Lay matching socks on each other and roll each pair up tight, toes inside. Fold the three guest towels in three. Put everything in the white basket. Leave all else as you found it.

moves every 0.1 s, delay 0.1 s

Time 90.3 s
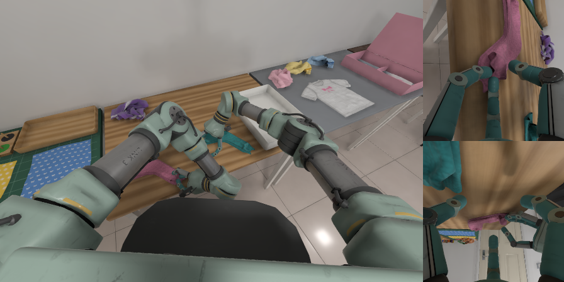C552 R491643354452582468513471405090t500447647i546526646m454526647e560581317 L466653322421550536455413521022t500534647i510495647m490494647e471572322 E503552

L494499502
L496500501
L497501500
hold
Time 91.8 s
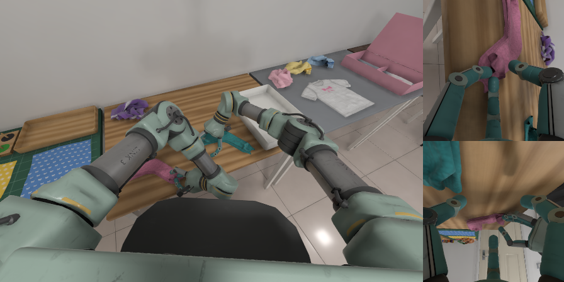C552 R491643354452582468513471405090t500447647i546526646m454526647e560581317 L464654323421550536455413521022t500534647i510495647m490495647e469572322 E503552

hold
hold
B496498500
B486493500
L500498498 B474487500
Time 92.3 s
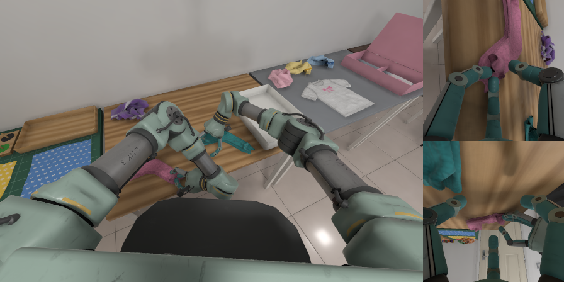C552 R491643354452582468513471405090t500447647i546526646m454526647e560581317 L464654323421550536455413521022t500534647i510495647m490495647e469573322 E503552

B468484500
B473487500
B486494500
hold
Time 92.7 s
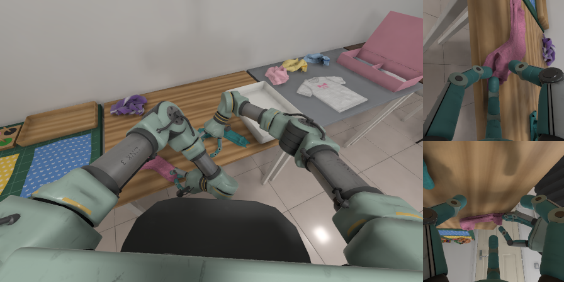C552 R492644351452582468514471405090t500447647i546526646m454526647e562583315 L466656320421550537455413520022t500534647i510495647m490495647e470575320 E503552

hold
hold
L500498498
hold
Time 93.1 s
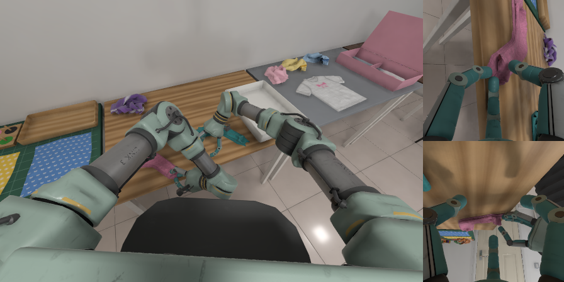C551 R491647358452582468513470405090t500447647i546526646m454526647e560585320 L465659328422550536455414521021t500534647i510495646m491496646e470576325 E503552

hold
hold
hold
hold
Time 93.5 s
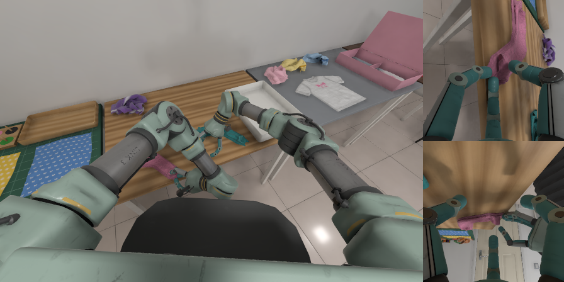C551 R492646357452582469513471405090t500447647i546526646m454526647e561585320 L465658327422550537455413521022t500534647i510495647m491494647e469576326 E503552

hold
hold
hold
hold
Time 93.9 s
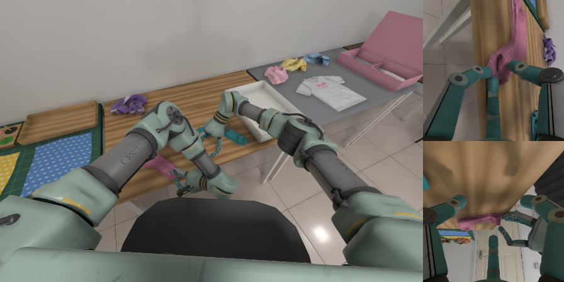C551 R492647357452582468513471405090t500447647i546526646m454526647e561585319 L465658326422550537455413521022t500534647i510495647m490494647e470576325 E503552

L501496498
L502494498
L503489497500500499500
L503486497499501498500
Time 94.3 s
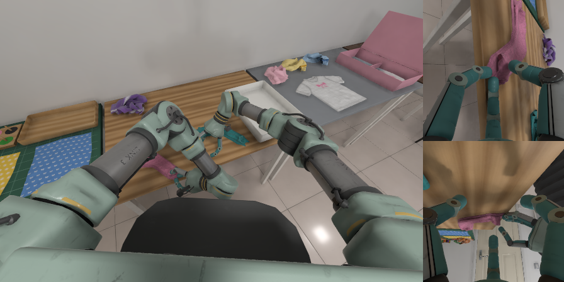C551 R492647357452582468513471405090t500447647i546526646m454526647e561585320 L465657326422550537455413521022t500534647i510495647m490494647e470576326 E503552

L500481498498503495500
L496479500496504492500
L492479503495505490500
L490482506494505490500
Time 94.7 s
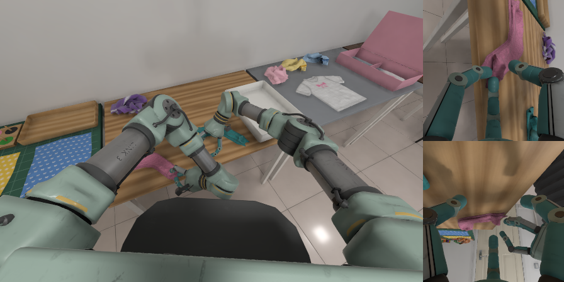C551 R492646357452582468513471405090t500447647i546526646m454526647e561585320 L466653326424554538452416524022t500534647i510495647m490494647e468571327 E503552

L488487508495505490500
L486491509495505492500
L485494510495505492500
L483495512496506493500
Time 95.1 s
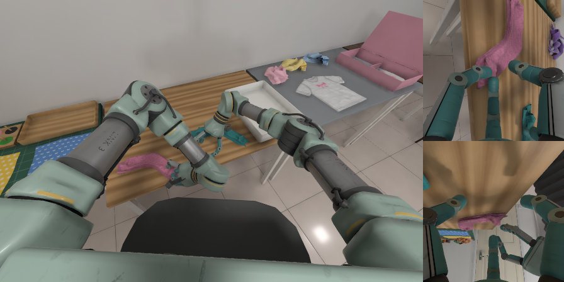C551 R492647357452582468513471405090t500447647i546526646m454526647e561585320 L463649328433564538445423531022t500534647i510495647m490494647e457564330 E503552

L482495513496505493500
L481496513496505493500
L481497514496505493500
L481498513496505493500
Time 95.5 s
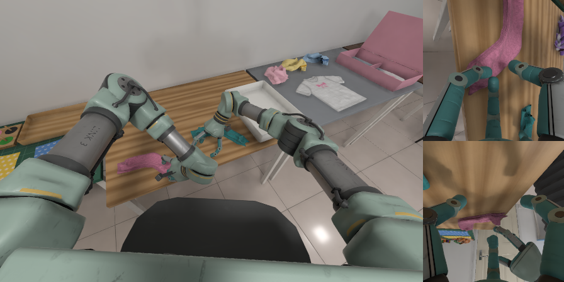C551 R492647357452582468513471405090t500447647i546526646m454526647e561585320 L458648332440570538441429538022t500534647i510495647m490494647e445560331 E503552

L480500513497504494500
L480502514497503495500
L482505513497502496500
L484508511497502497500
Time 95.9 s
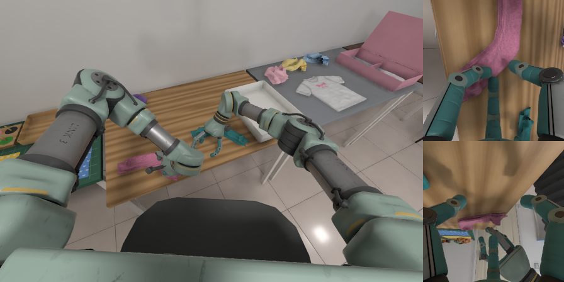C551 R492647357452582468513471405090t500447647i546526646m454526647e562585320 L452648337447576538438435544022t500534647i510495647m490494647e433558330 E503552

L489510507498502497500
L493511504
L497510501
L500509500
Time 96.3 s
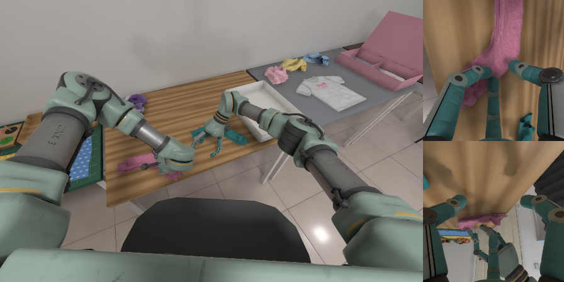C551 R492647357452582468513471405090t500447647i546526646m454526647e562585320 L448651340450578537437438547022t500534647i510495647m490494647e426559329 E503552

L501506499
hold
hold
hold
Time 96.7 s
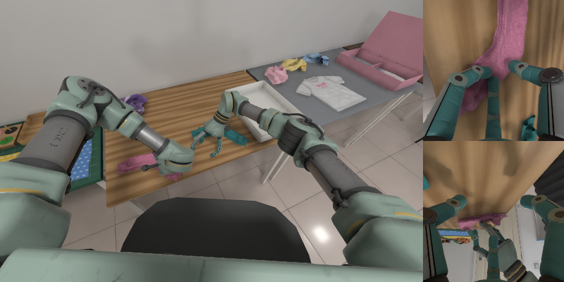C551 R492647357452582468513471405090t500447647i546526646m454526647e562585320 L448654340451579537437438547022t500534647i510495647m490494647e426561328 E503552

L500499499
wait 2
L500500499
L500501499
L500502499
L501502499
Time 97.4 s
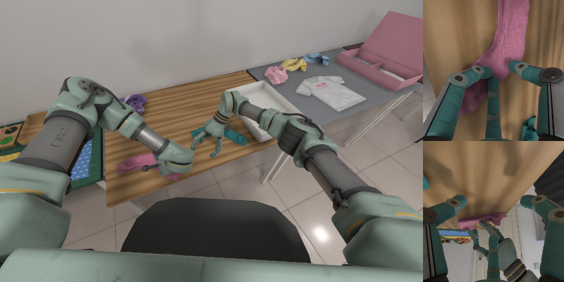C551 R492647357452582468513471405090t500447647i546526646m454526647e562585320 L448655340451579537437438547022t500534647i510495647m490494647e426561328 E503552

L501502499
L501502499
L501502498
L500502498
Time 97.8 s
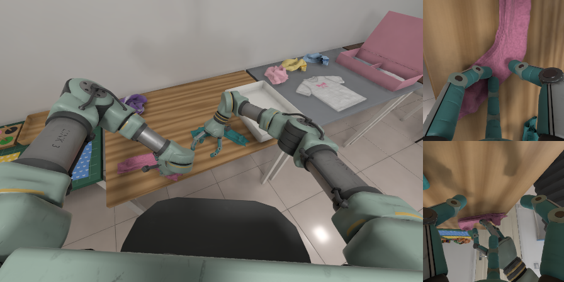C551 R492647357452582468513471405090t500447647i546526646m454526647e562585320 L448656340451579537437438547022t500534647i510495647m490494647e426562328 E503552

L500503498
L500503499
L500503499
L501502499
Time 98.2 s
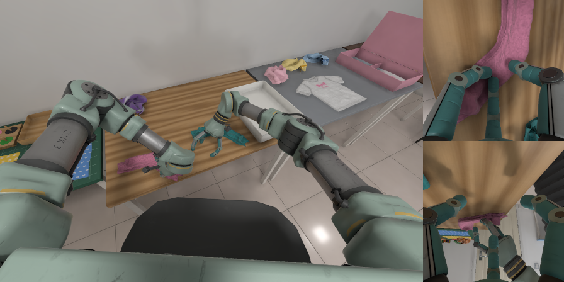C551 R492647357452582468513471405090t500447647i546526646m454526647e562585320 L448657340451579537437438547022t500534647i510495647m490494647e426563328 E503552

L501502499
L501502499
L500502499
L500502499
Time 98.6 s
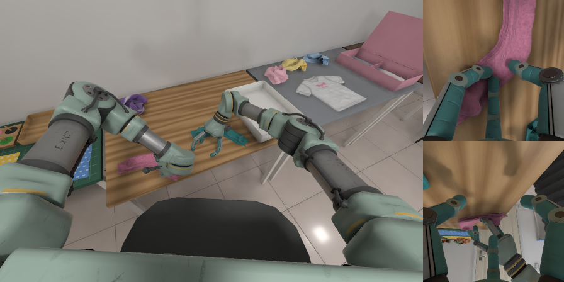C551 R492647357452582468513471405090t500447647i546526646m454526647e562585320 L448658340450579537437438547021t500534647i510495646m491495646e427564328 E503552

L500502499
hold
L500499499
hold
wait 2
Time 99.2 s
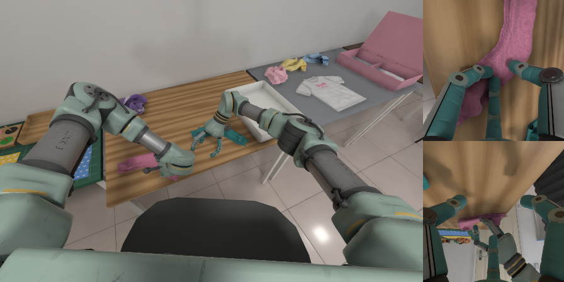C551 R492647357452582468513471405090t500447647i546526646m454526647e561585320 L448658340451579537437438547021t500534647i510496646m491496646e427565328 E503552

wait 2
L500499498
L500499497
L501499495
L502499494
L503499492
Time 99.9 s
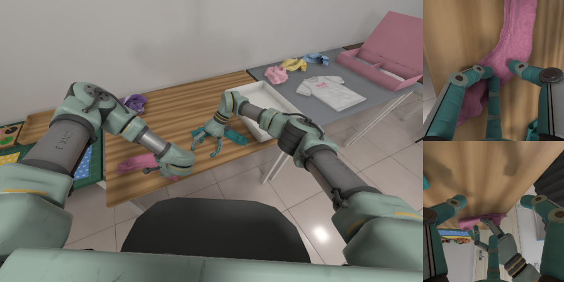C551 R492647357452582468513471405090t500447647i546526646m454526647e561585320 L448658339451579537437438547021t500534647i509496646m491496646e427564328 E503552

L504499491
L504499491
L504500491
L504500491
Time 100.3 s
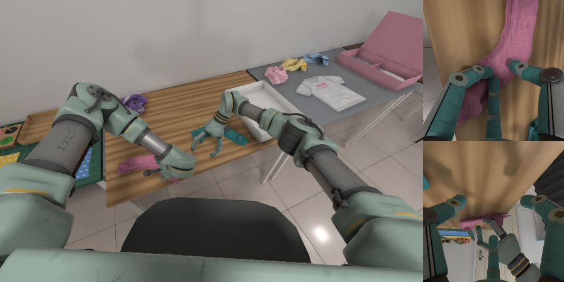C551 R492647357452582468513471405090t500447647i546526646m454526647e562585320 L449658337451579537437438547021t500534647i509496646m491496646e428565328 E503552

L504500491
L504500490
L504500490
L503500490
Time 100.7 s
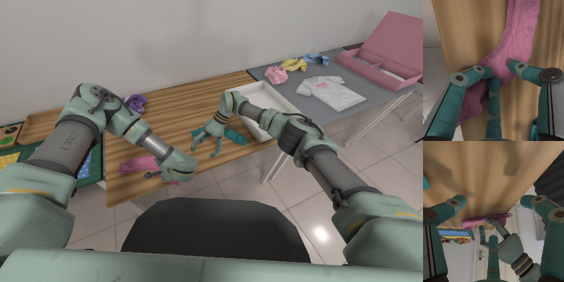C551 R492647357452582468513471405090t500447647i546526646m454526647e562585320 L450658335451579537437438547020t500534647i509496646m491496646e429566329 E503552

L503499491
L503500493
L502500494
L502500496
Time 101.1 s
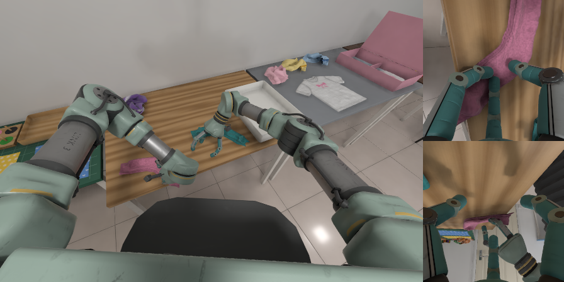C551 R492647357452582468513471405090t500447647i546526646m454526647e561585320 L451658333450579537437438547020t500534647i509496646m490496646e431566329 E503552

hold
hold
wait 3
L499496500
L498493501
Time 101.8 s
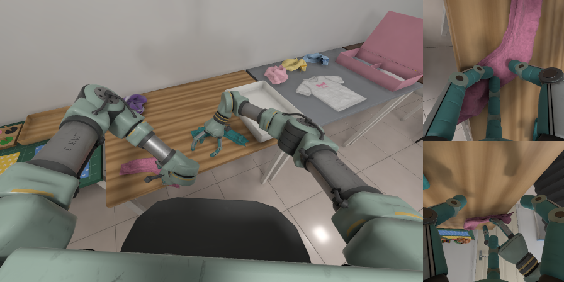C551 R492647357452582468513471405090t500447647i546526646m454526647e561585320 L452658332450579537437438547020t500534647i509497646m491497646e431567329 E503552

L497488502
L497484502
L497480501
L498478500
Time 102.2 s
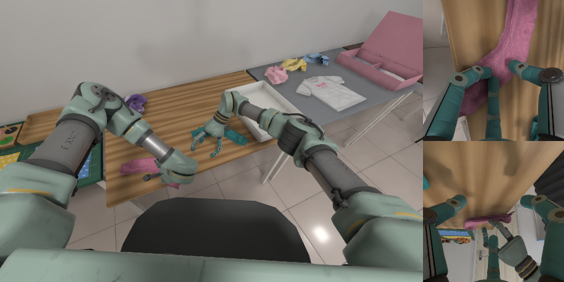C551 R492647357452582468513471405090t500447647i546526646m454526647e561585320 L451656332451579537437438547022t500534647i510495647m491494647e430564329 E503552

L500477499
L501479499
L502481499
L501485498
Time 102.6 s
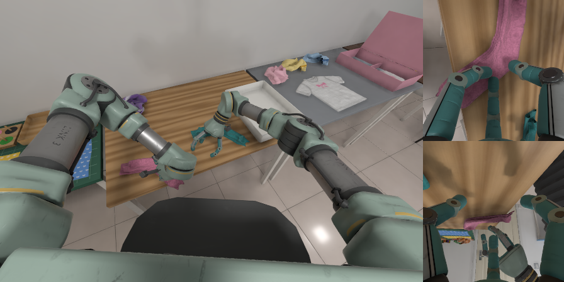C551 R492646357452582468513471405090t500447647i546526646m454526647e562585320 L450649333451579537437438547022t500534647i510495647m490494647e429559329 E503552

hold
L501494498
hold
hold
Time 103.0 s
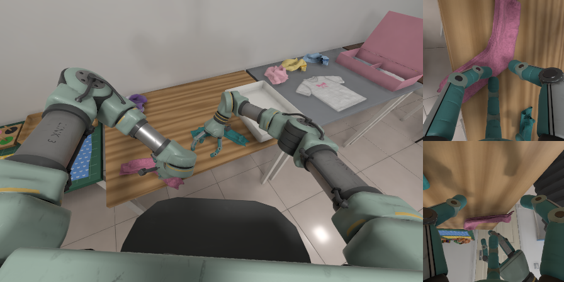C551 R492647357452582468513471405090t500447647i546526646m454526647e561585320 L451646332451579537437438547022t500534647i510495647m490494647e428556329 E503552

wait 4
L501499499
hold
hold
B497503497
B487510488
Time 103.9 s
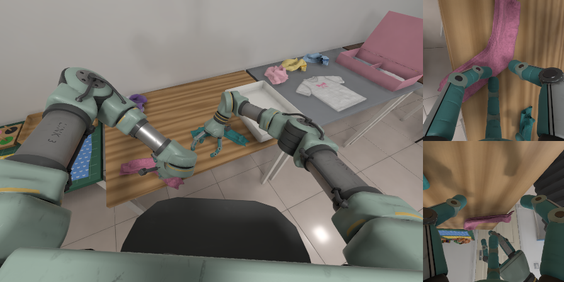C551 R492647357452582468513471405090t500447647i546526646m454526647e562585320 L451646332451579537437438547022t500534647i510495647m490494647e429556329 E503552

B474521477
B465529468
B463532466
B467527471
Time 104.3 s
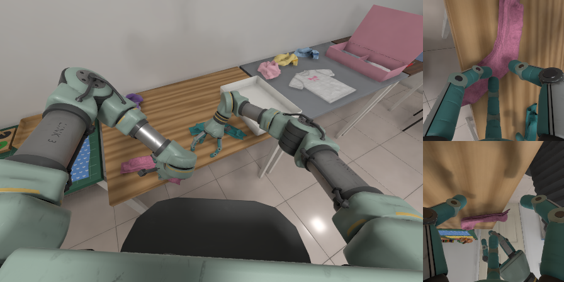C552 R488646351452582469512471405090t500447647i546526646m454526647e558584316 L447645327451579538438438548022t500534647i510495647m490494647e425556325 E503552

B478517481
L503501505499500500500
hold
hold
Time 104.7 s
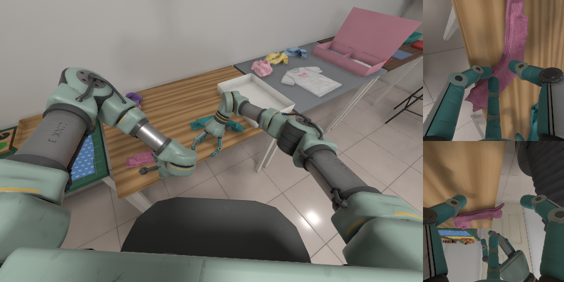C551 R493643356453582468513471405090t500447647i546526646m454526647e563582320 L452643331451579537436438546022t500534647i510495647m490494647e431554329 E503552

hold
hold
hold
hold
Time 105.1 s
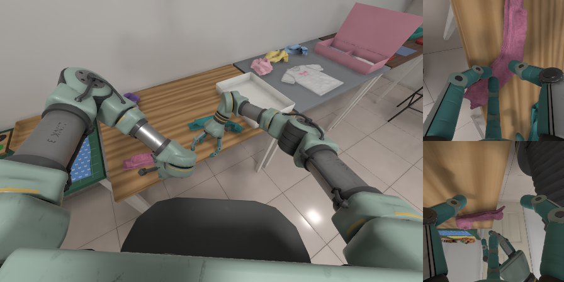C552 R491645355452582468514471405090t500447647i546526646m454526647e561583319 L450644330450579536436438546022t500534647i510495647m490494647e428555327 E503552

hold
hold
hold
hold
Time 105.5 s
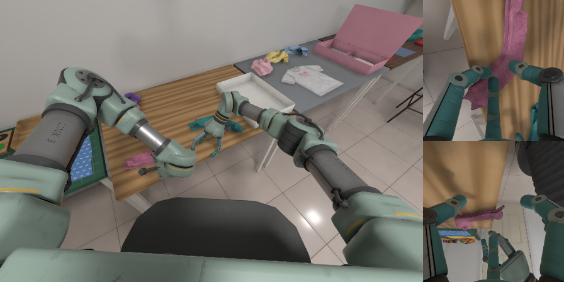C552 R492642354453582468514471405090t500447647i546526646m454526647e562580317 L451642329450579536436439546022t500534647i510495647m490494647e428552325 E503552

hold
Lt500509500
Lt500514502
Lt500514501
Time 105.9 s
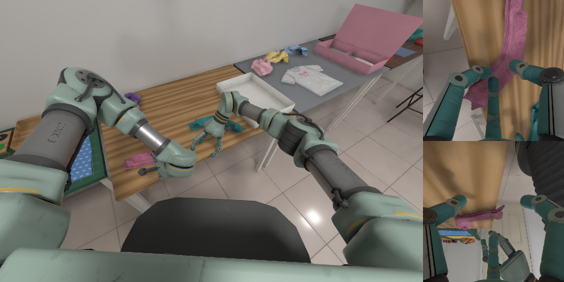C552 R491642354453582468514471405090t500447647i546526646m454526647e562580317 L451641328450579536436438546024t500538647i510495647m490494647e428552325 E503552

Lt500513500
Lt500510499
Lt500509499
hold
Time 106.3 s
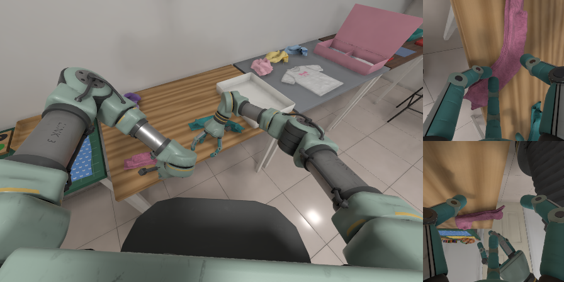C552 R491642354453582468514471405090t500447647i546526646m454526647e562580317 L451641328450579536436438546035t500554647i510495647m490494647e428552325 E503552

hold
hold
R501499501 L504499498501500501500
R502500504 L509499497501499502500
R503500507 L515500495502499503500
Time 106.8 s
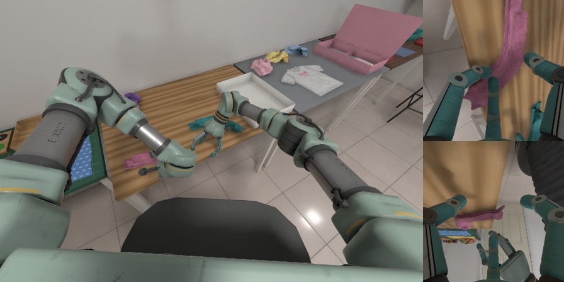C552 R492642354453582468514471405090t500447647i546526646m454526647e562580317 L451641328450579536436438546038t500558647i510495647m490494647e428552325 E503552

R504501510 L520500494503499504500
R504501512 L523501493503499505500
R505501513 L525501493504498505500
R504501512 L526502494504498506500
